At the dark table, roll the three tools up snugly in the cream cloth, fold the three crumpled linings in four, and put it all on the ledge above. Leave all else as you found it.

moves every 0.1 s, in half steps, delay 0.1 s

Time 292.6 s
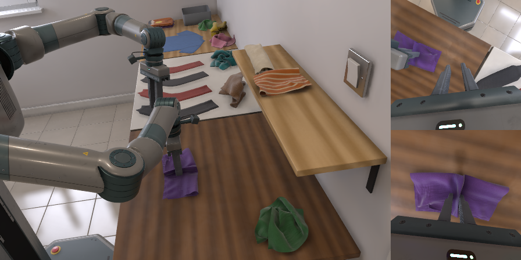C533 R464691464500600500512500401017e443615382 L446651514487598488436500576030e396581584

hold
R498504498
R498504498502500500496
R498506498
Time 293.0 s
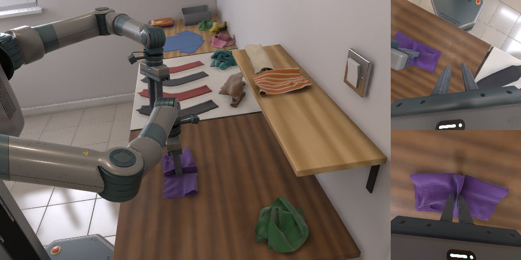C533 R464691465500600500512500401012e443615382 L446651514487598488436500576030e396581584

hold
R496506498
hold
hold
hold
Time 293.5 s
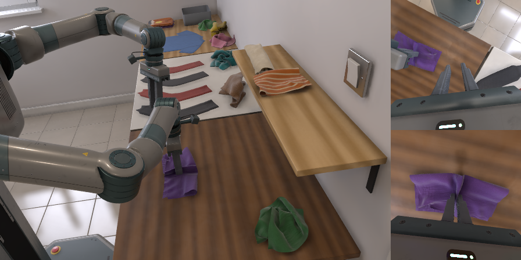C533 R465691464500600501512501401008e443616382 L446651514487598488436500576030e396581584

hold
R498504498
hold
hold
R496506498
hold
hold
hold
hold
hold
hold
hold
R498504498
hold
hold
R496506498
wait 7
R498504498
hold
hold
R496506498
hold
hold
hold
hold
hold
hold
R498504498
hold
hold
R496506498
hold
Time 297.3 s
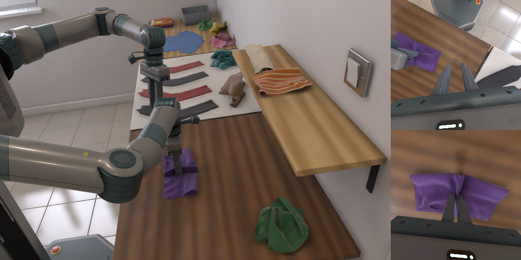C533 R465691464500600501512501401008e443616382 L446651514487598488436500576030e396581584

hold
hold
hold
hold
hold
hold
R498504498
hold
hold
R496506498
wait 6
R498500498
hold
R498496498
R496492500
R496486500
R498480500500500500495
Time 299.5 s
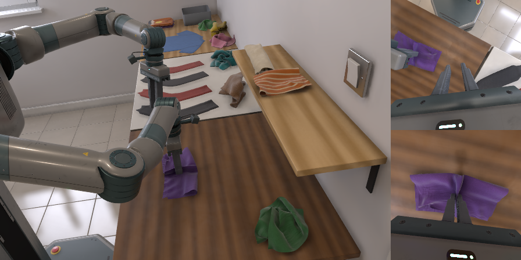C533 R465690464500600501512501401006e443615382 L446651514487598488436500576030e396581584

R498478498
R498482496
R498486498
R498488498
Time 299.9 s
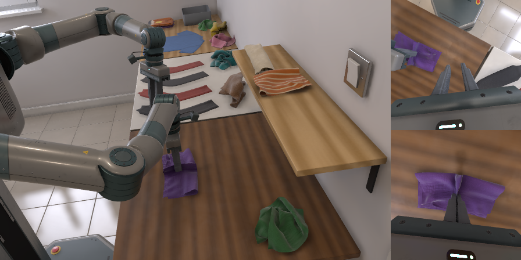C533 R464687465500600501513501401002e444614382 L446651514487598488436500576030e396581584

hold
hold
hold
hold
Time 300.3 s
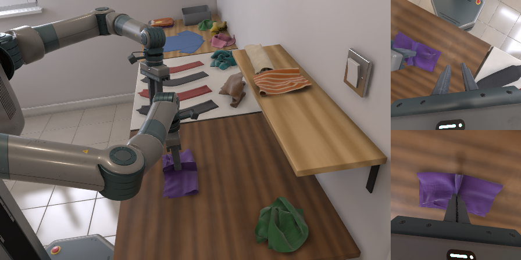C533 R464686465500600501513501401002e444613381 L446651514487598488436500576030e396581584

hold
R498488498
R498476498
R500460498
R500448498
R500432498498502500500
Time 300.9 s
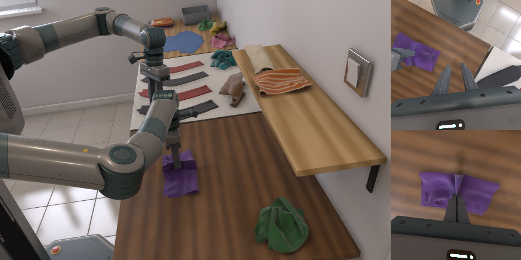C533 R464683464500600501513501401002e444612381 L446651514487598488436500576030e396581584

R498420496
R498410496498498500500
R498406496500496502500
R503402494500492500500
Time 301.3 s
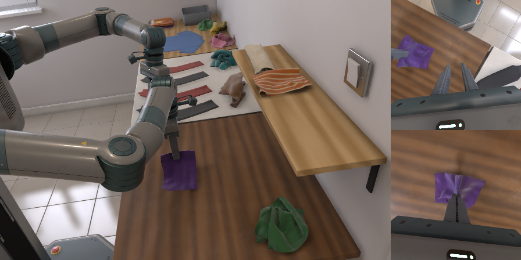C533 R465673464500600500512500401002e447605381 L446651514487598488436500576030e396581584

R503402490500490500500
R505410490500488500500
R505418488500484500500
R507430487498480498500
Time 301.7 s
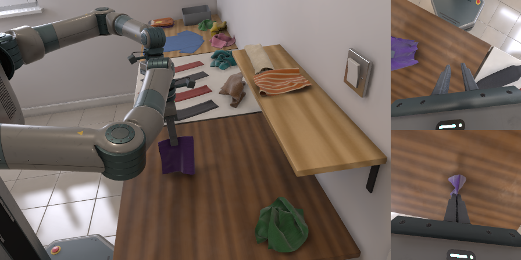C533 R465656463500600500517500401002e449596380 L446651514487598488436500576030e396581584

R510438483499474494500
R510446479499470494500
R512450477499468492500
R514454473497466494500
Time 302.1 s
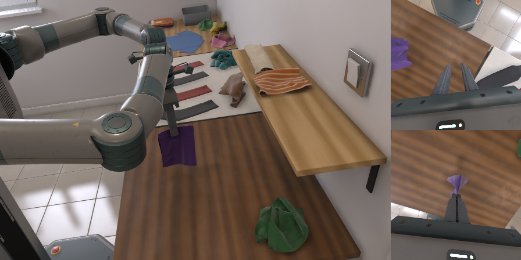C533 R467646461502600499530499405002e450589379 L446651514487598488436500576030e396581584

R517456471497466492500
R517460469497466494500
R519460470499468492500
R519462468499468494500
